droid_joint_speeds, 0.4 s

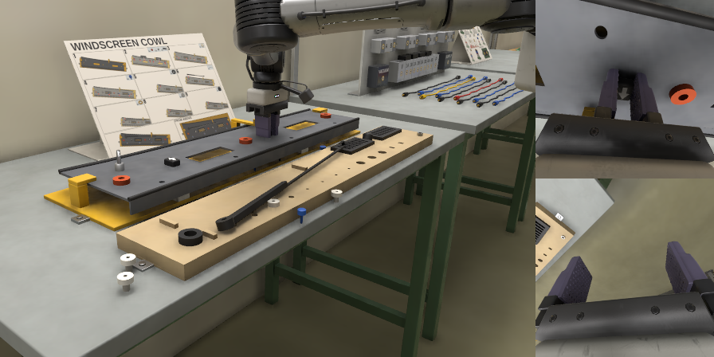R joints 88 40 -63 89 87 -115 48, 566 -256 319, 0 0 -100, 0 -100 0, 94. L joints 77 64 -95 91 84 -73 -122, 517 433 39, 0 -1 -100, -49 87 0, 19. Torso joints 371. Base. Camera -566 878 344, 87 -36 -34, -38 -93 2

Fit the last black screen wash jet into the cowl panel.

[0.00, 0.00, 0.00, 0.00, 0.00, 0.00, 0.00, 0.00, 0.00, 0.00, 0.00, 0.00, 0.00, 0.00, 0.00, 0.64, 0.000, 0.000, 0.000, 0.000]
